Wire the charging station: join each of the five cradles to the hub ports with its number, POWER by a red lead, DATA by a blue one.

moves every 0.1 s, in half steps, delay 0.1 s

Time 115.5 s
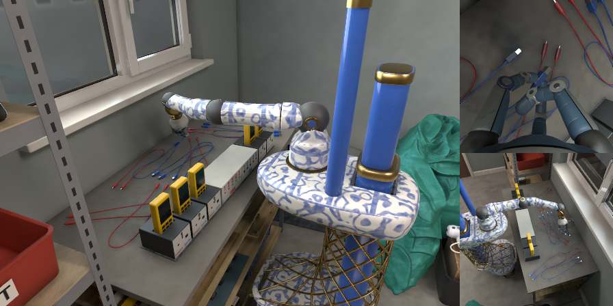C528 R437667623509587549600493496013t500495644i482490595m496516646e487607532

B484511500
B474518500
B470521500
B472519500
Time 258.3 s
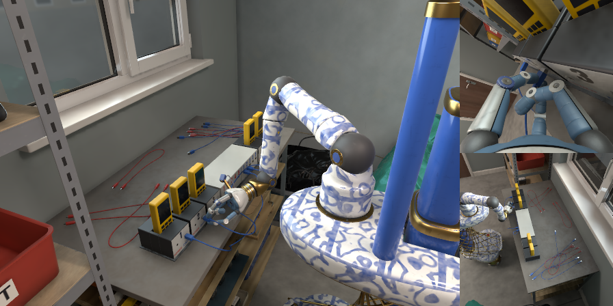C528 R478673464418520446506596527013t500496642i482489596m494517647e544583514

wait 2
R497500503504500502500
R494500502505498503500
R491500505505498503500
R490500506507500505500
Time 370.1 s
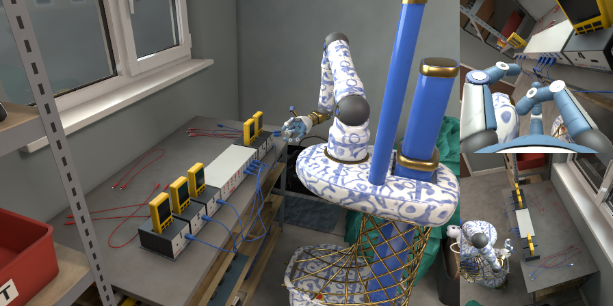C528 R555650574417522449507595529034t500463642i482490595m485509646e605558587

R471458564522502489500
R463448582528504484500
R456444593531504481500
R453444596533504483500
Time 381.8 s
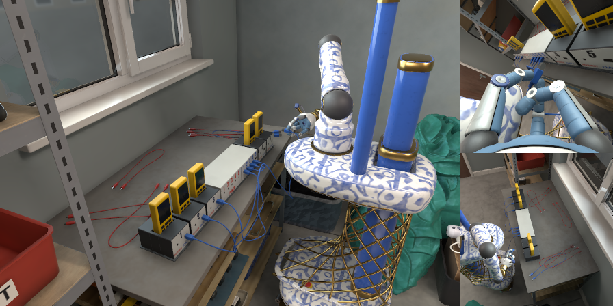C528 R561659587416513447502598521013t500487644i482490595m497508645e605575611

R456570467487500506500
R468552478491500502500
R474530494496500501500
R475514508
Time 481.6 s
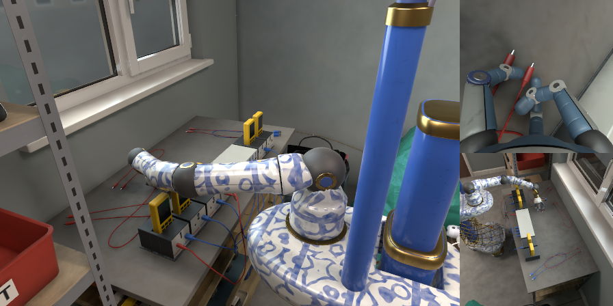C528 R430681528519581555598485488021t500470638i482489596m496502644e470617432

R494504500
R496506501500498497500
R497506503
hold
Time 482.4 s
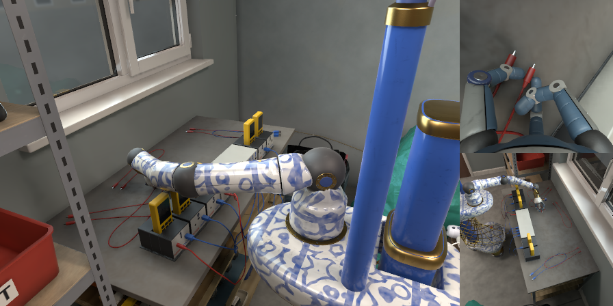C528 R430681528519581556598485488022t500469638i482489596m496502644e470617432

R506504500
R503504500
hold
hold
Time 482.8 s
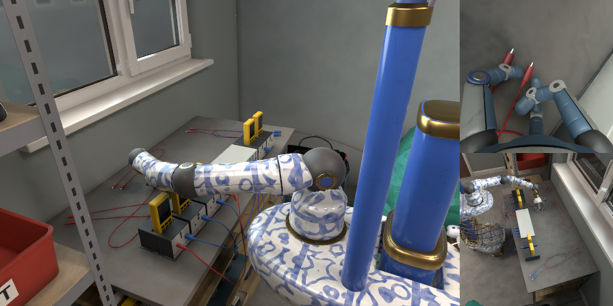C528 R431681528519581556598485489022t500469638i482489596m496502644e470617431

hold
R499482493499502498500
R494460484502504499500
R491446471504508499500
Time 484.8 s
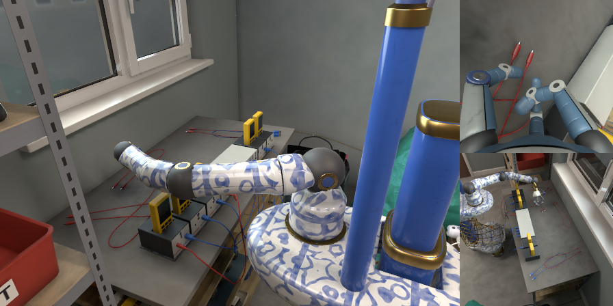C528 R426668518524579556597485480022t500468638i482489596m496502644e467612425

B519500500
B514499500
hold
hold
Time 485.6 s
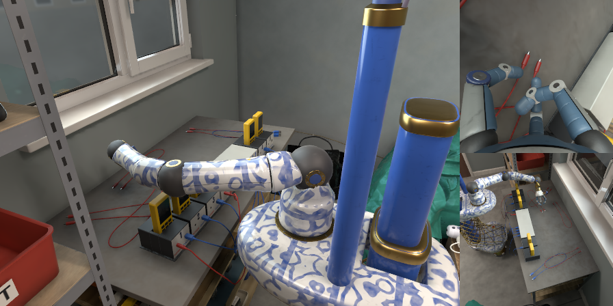C528 R421669521524579556597485480022t500468638i482489596m496502644e463612428

Rt500496501
Rt500495502
Rt500496502
hold
Rt500499501
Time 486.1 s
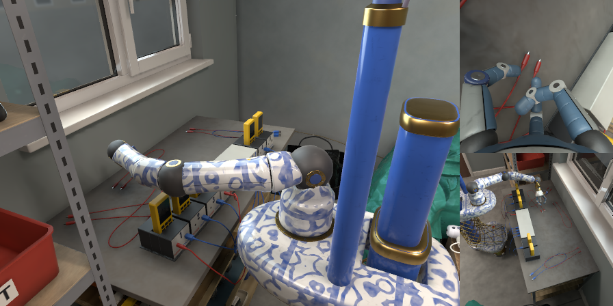C528 R421669521524579556597485480026t500463641i482489596m496502644e463612428

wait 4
R502512514500498500500
R502524530500496500500
R503532537500494500500
R502536533501494502500
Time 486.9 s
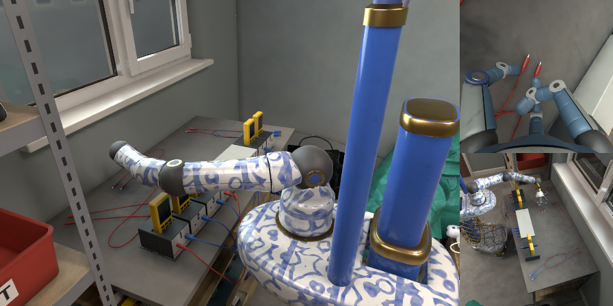C528 R421672526523579557597485482026t500463641i482489596m496502644e463614432

R503534521501496502500
R501530510
R501522504
R501516502
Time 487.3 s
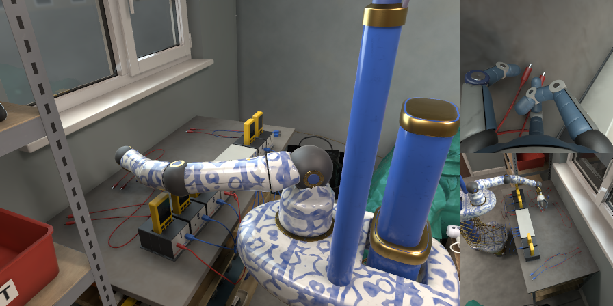C528 R421679530521579558598485484026t500463641i482489596m496502644e464618435

R500512500
R499508498
hold
Rt500501499
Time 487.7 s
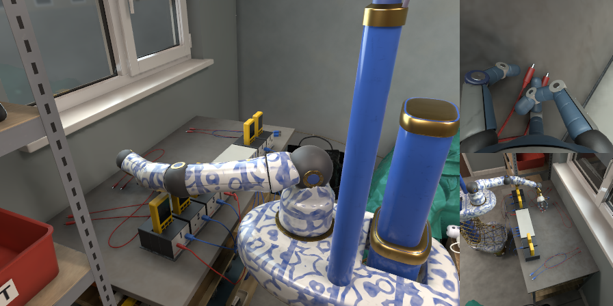C528 R421681530521579558598485484026t500463641i482489596m496502644e464619436

Rt500502498
hold
hold
R501500502
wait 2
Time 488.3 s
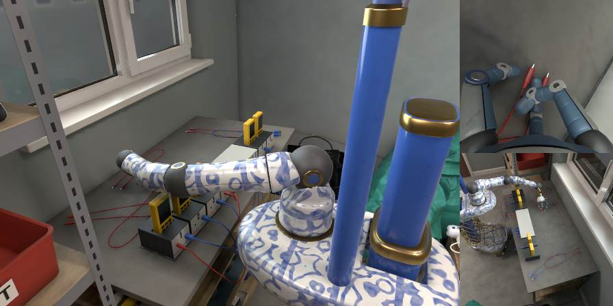C528 R421682530521579558598485485024t500465639i482489596m496502644e464619436

hold
hold
Rt500495502
hold
hold
Rt500497500
Rt500497500
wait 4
Rt500512500
Rt500514499
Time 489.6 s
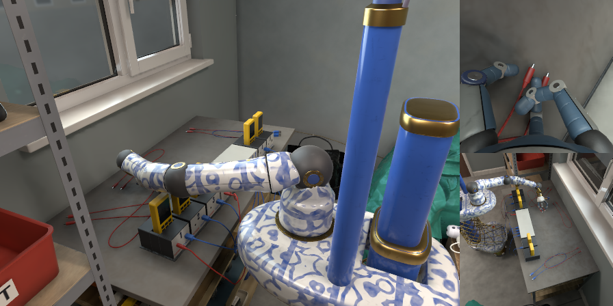C528 R421681530521579558598486485027t500461640i482489596m496502644e464619436

Rt500512499
hold
hold
R500500500
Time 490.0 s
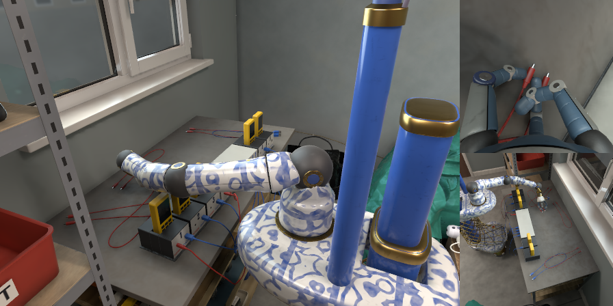C528 R421682530521579558598485485018t500474639i482489596m496502644e464619436

hold
hold
hold
Rt500516500
hold
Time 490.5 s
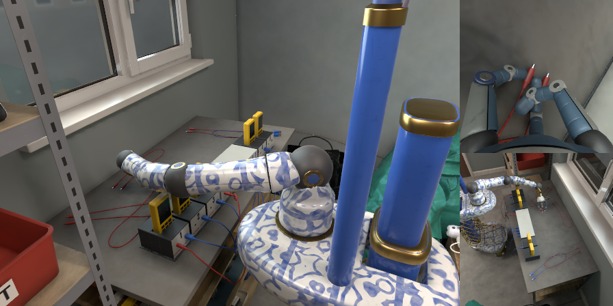C528 R421682530521579558598485485016t500478639i482489596m496502644e464619436

Rt500516499
Rt500519494m501496499
Rt500522490m503491497
Rt500524486m504485496
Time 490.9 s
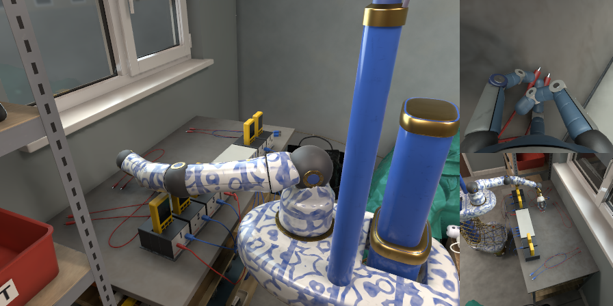C528 R421682530521579558598485485012t500491641i482489596m495511646e464619436

Rt500519488m507479493
Rt500513491m508478491
Rt500507494m510477489
hold
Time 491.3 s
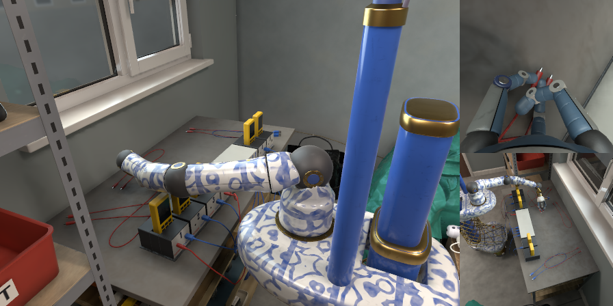C528 R421682530521579558598485485011t500493642i482489596m496512646e464619436

hold
hold
R500500500t500506495m496486497
Rm497485496
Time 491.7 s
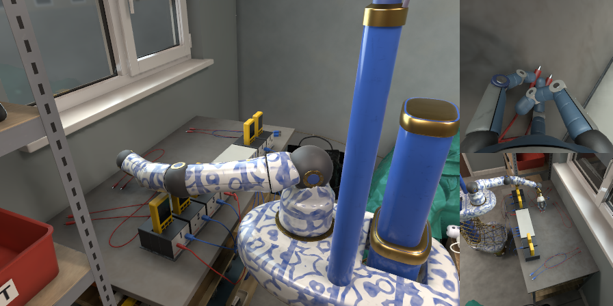C528 R421682530521579558598485485011t500490642i482489596m498509645e464619436

Rm498484495
Rt500510494m501482493
Rt500512492m504481491
Rt500514491m506480490
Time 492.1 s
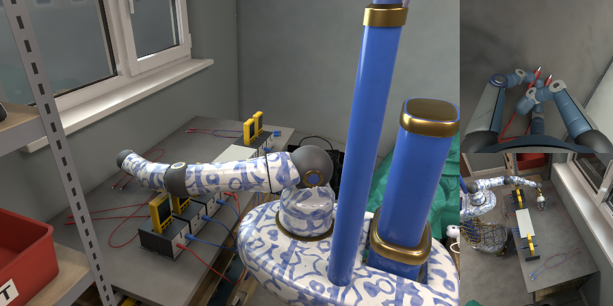C528 R421681530521579558598485485011t500489642i482489596m496508644e464619436

hold
hold
hold
R498480494
R497458490
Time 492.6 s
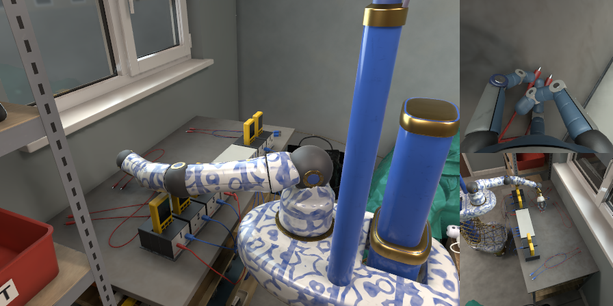C528 R421681530521579558598485485011t500489641i482489596m496508644e464618435

R495446488
R495444488
R495452488
R498464491e496486493
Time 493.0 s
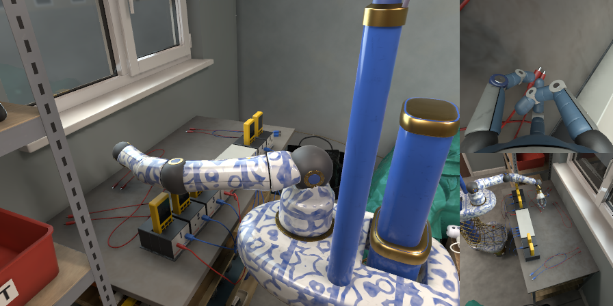C528 R420670527521579558598486485011t500489642i482489596m496508644e463611431

R500482497e499496496
Re498502501
hold
R500500500
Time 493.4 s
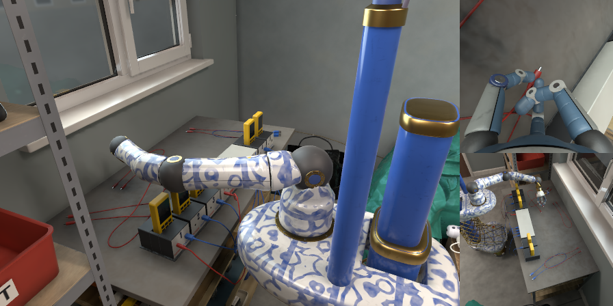C528 R420667526521579558598485484011t500489642i482489596m496508644e463611431

hold
R503498500500498500500
R521490509498492504500
R544478518499484511500
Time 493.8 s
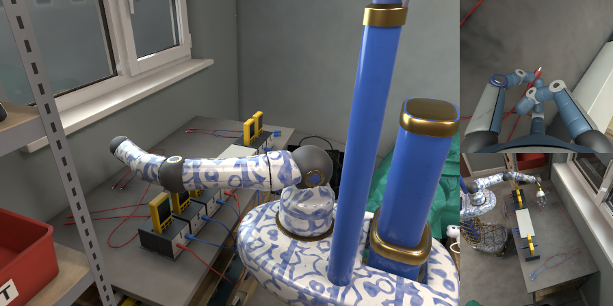C528 R421666526520579558598486486011t500489642i482489596m496508644e462610428

R572466528499474517500
R592458534499466520500e505400456
R606456538499464520500e516368494
R614456537499462520500e534342539
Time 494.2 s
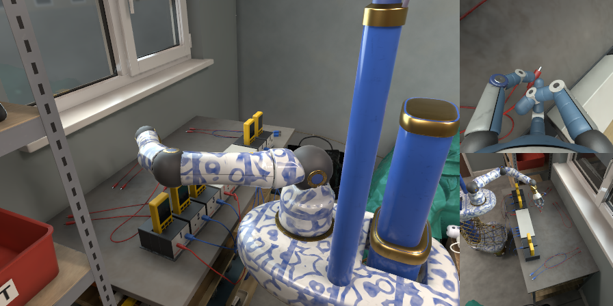C528 R436659533496581559600499507011t500489642i482489596m496508644e464589420

R618464533496462520500e547354570
R618470530493464519500e546398582
R619476525493466516500e540438584
R621482515493468516500e540458590
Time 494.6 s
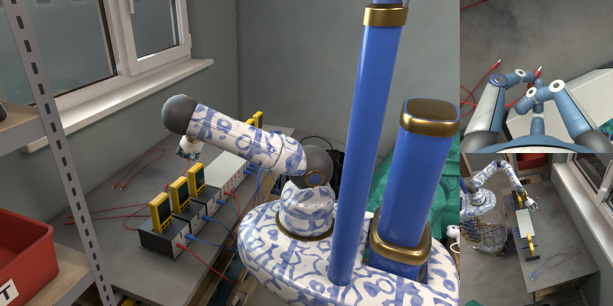C528 R461652539469580551593515533011t500489642i482489596m497507644e473565436

R623486502492470515500e543470590
R624492494492474512500e546478590
R625498482492476512500e548484590
R621502472491478511500e553492592
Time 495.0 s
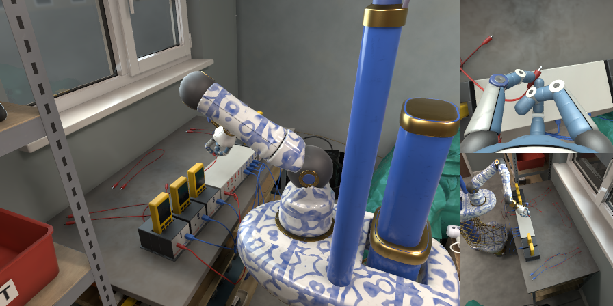C528 R487650538452578540583526550011t500489642i482489596m496507644e483559455

R616508461489478509500e556500589
R610516450489476509500e558510590
R598532437488472510500e560526591
R581548425486468512500e557542591
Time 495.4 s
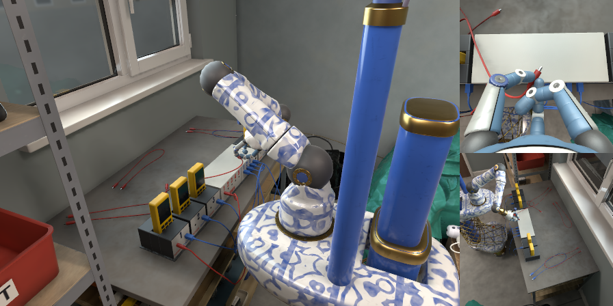C528 R511652528440575527571535561011t500489642i482489596m497507644e496561474

R546558418480460514500e550558583
R509562418475450517500
R478558429472446516500e529552549
R460548442473450515500e516540531
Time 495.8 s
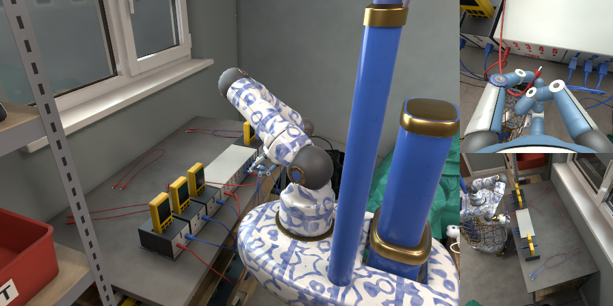C528 R517665511428570497546551573011t500489642i482489596m497507644e504572488

R458534457478458511500
R464524470484470506500
R470516489490482503500
R473510505
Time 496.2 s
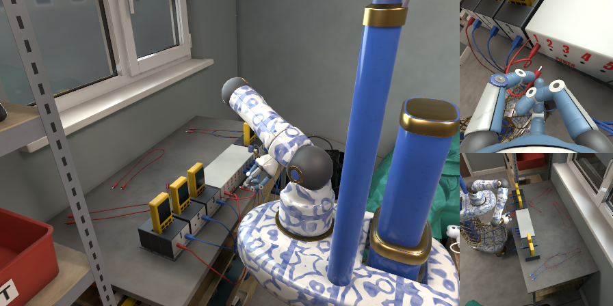C528 R509671502428562468521563574011t500489642i482489596m497507644e503578490

R479506510
R485502507
R491500505
hold
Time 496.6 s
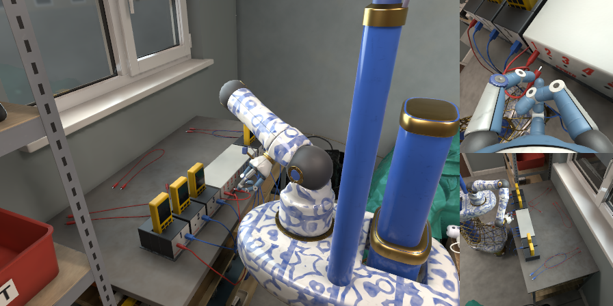C528 R505672504429561466520564574011t500489642i482489596m497508644e502578490

hold
hold
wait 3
R497504503500506497500
R494506505498510494500
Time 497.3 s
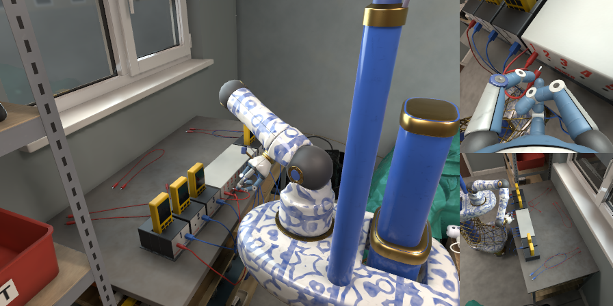C528 R504673504428562467522564574011t500489642i482489596m497508644e502578490

R491504505497508497500
R491502505
R493500504
R494500502
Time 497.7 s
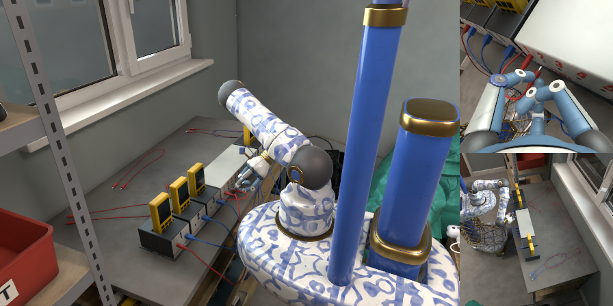C528 R502673505428562469525565572011t500489642i482489596m497508644e501578489

hold
hold
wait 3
R497498503
R494498502501502502500
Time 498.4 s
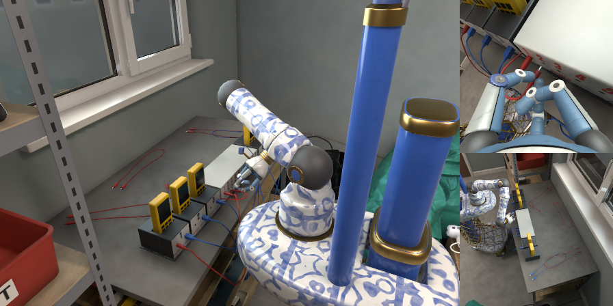C528 R502673505428562469525565572011t500489642i482489596m497508644e501578489

R494498502
R494500502t500509495m499490500
R494500502t500513492m499485500
R497500503t500515491m500482499
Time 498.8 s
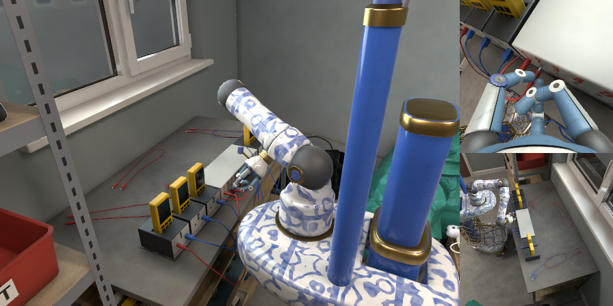C528 R500673506427562470525564572011t500489642i482489596m496508645e501577489

R498498501t500517490m503481496
Rt500518489m508478491
Rt500509494m507489492
Rt500496503m506501496
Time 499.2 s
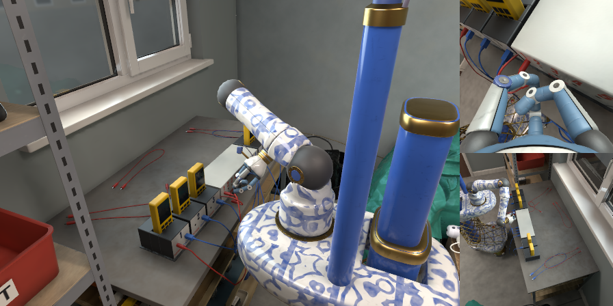C528 R500673506427562470525564572007t500504633i482489596m493493645e501577489

Rt500490507m502509500
Rt500489508m502509501
Rt500490507
Rm504508500
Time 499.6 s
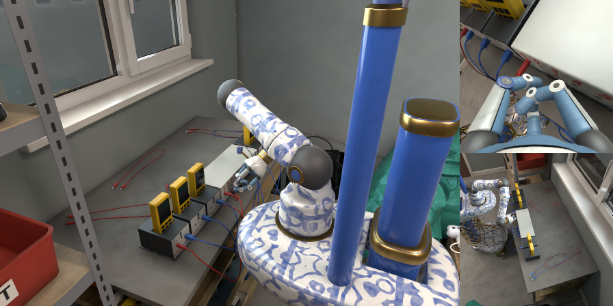C528 R500673506427562470525564572006t500502635i482489596m492494644e501577489

R502496499t500491506
R509490495
R512486492
hold
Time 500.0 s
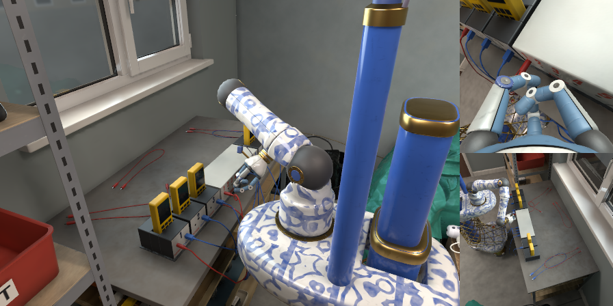C528 R501672506427562470525564572006t500499637i482489596m489498646e501576488

hold
R501500502t500495503
hold
hold
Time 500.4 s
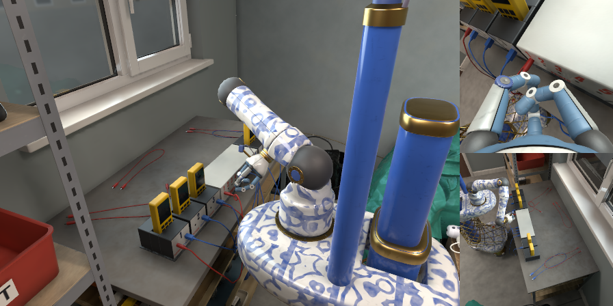C528 R502671505427562470525564572007t500498637i482489596m489498646e501576488

hold
hold
hold
hold
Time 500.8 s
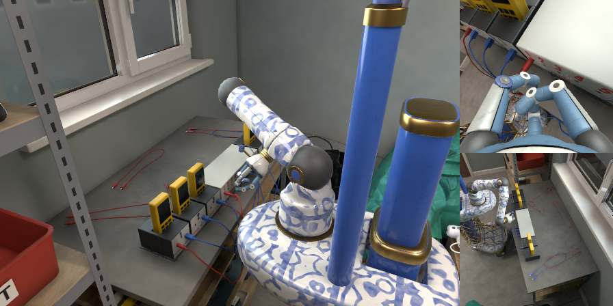C528 R502671505427562470525564572007t500498638i482489596m489499646e501576488

hold
hold
hold
hold
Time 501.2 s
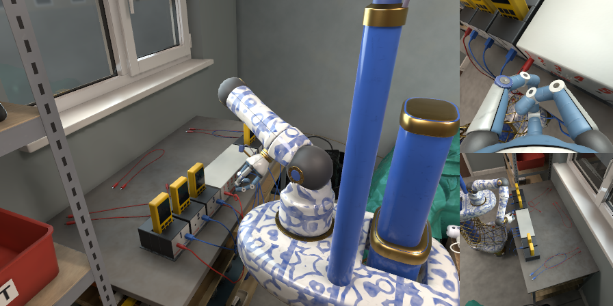C528 R502671505427562470525564572007t500498638i482489596m489499646e501576488

hold
hold
R517486504
R538470507
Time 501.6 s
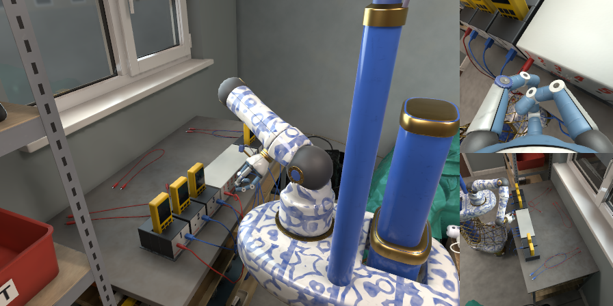C528 R503670506427562470525564572007t500498638i482489596m489499646e502575489

R556454513e540468510
R565440518e557454511
R574430521e570446508
R573426524e571446503
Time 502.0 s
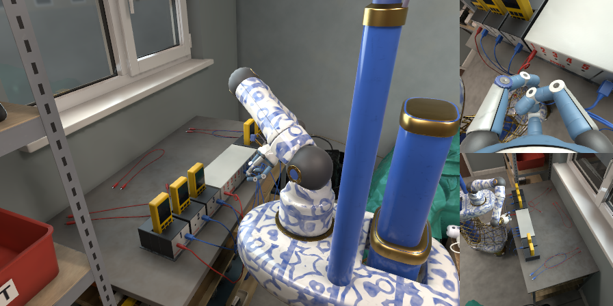C528 R517658509427562471526564572007t500498638i482489596m489499646e514566491

R566418525e567444492
R556414523e564442485
R544424518e558446479
R532438512e544460481
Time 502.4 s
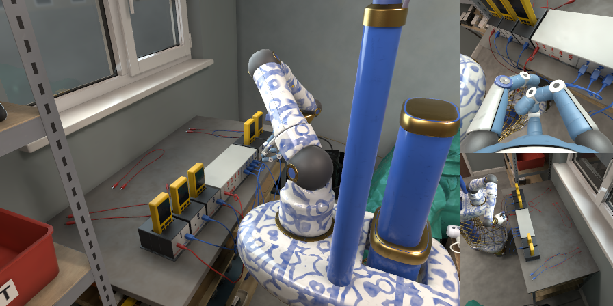C528 R530640514428562471526564572007t500498638i482489596m489499646e527553487

R521454509e525474486
R514466507e521482490
R507482505e515490495
hold
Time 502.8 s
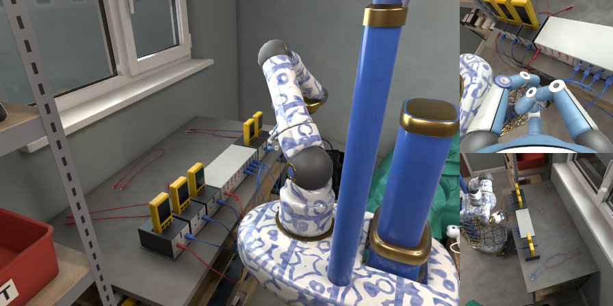C528 R533633515428562470526564572007t500498638i482489596m489499646e532549485

hold
hold
Rt500496502m506503498
Rt500489506i504503516m498508502
Rt500465514i527516545m479518507
